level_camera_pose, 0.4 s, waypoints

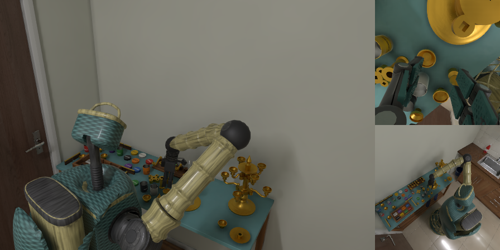R -65 1053 1363, -12 99 0, -9 -1 -100, 55. Camera 1174, 2 46 89, 100 -4 0
R484763591488599500491499400055

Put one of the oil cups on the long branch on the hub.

R483770598485599505466500406055
